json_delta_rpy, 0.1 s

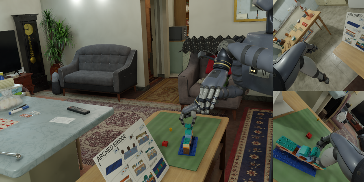R 342 -309 140, 3 -3 -100, 80 -60 4, 25, tips 15 25 124, 23 65 125, 6 65 125, -10 42 56, -22 41 51. L 532 162 445, 0 0 -100, -91 -42 0, 96, tips 15 12 123, 21 -106 124, 4 -106 125, -13 -107 122, -28 -104 102. Base. Camera 1082 935 792, -31 -90 -29, -94 35 -6

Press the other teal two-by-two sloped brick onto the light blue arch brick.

{"right": {"grip": 0.11}}
